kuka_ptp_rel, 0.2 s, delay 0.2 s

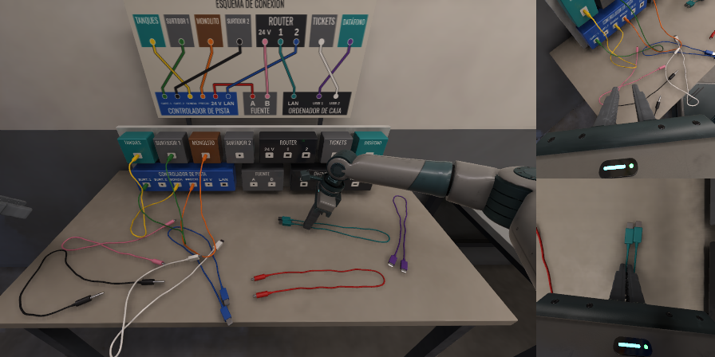R joints 85 35 -97 91 92 -66 -23, 663 -136 15, 6 26 -97, 98 -22 0, 3. L joints 124 97 -105 108 105 -77 -22, 500 550 245, 47 -33 -82, -57 -82 0, 30. Torso joints 648. Base. Head 0 36. Camera 140 1 590, 81 0 -59, 0 -100 0

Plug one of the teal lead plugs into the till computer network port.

R: PTP_REL {A1 0.74, A2 0.01, A3 0.32, A4 2.50, A5 -0.37, A6 -0.66, A7 2.65}
R: GRIP(0.0)
L: PTP_REL {A1 -0.02, A2 -0.03, A3 -0.04, A4 -0.08, A5 0.02, A6 0.03, A7 -0.05}
